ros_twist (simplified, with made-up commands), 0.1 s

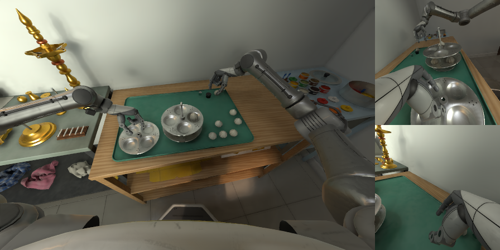R 726 -134 118, -24 34 -91, 83 56 -1, 27, tips 14 21 134, 17 81 135, 6 47 80, -10 43 71. L 487 254 56, -34 -23 -91, -55 84 -1, 22, tips 14 -24 134, 16 -78 135, 7 -47 80, -11 -44 71. Camera 132 2 535, 63 1 -77, 2 -100 0

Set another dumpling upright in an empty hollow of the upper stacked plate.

right_twist: {linear: {x: 0.199, y: -0.108, z: -0.093}, angular: {x: 0.02, y: 0.01, z: -0.34}}
right_gripper: {position: 0.026}
right_thumb: {thumb_x: 0.000, thumb_y: 0.000, thumb_z: 0.000}
right_index: {index_x: 0.000, index_y: 0.000, index_z: 0.000}
right_middle: {middle_x: 0.000, middle_y: 0.000, middle_z: 0.000}
right_ring: {ring_x: 0.000, ring_y: 0.000, ring_z: 0.000}
left_twist: {linear: {x: 0.000, y: 0.000, z: 0.000}, angular: {x: 0.00, y: 0.00, z: 0.00}}
left_gripper: {position: 0.023}
left_thumb: {thumb_x: 0.000, thumb_y: 0.000, thumb_z: 0.000}
left_index: {index_x: 0.000, index_y: 0.000, index_z: 0.000}
left_middle: {middle_x: 0.000, middle_y: 0.000, middle_z: 0.000}
left_ring: {ring_x: 0.000, ring_y: 0.000, ring_z: 0.000}
